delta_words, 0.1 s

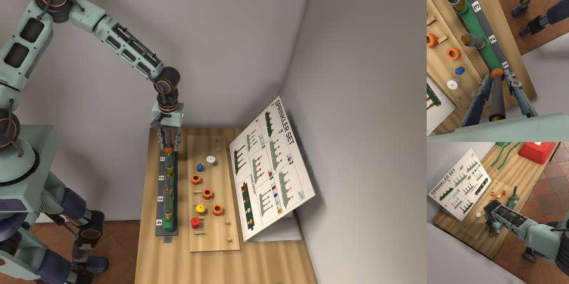R -99 822 763, 0 100 0, -99 0 13, 35. Base. Camera 912, 6 72 69, 100 -8 0

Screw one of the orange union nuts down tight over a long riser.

R left 1 down 1 near 3 cw 29 close 35 B500500500
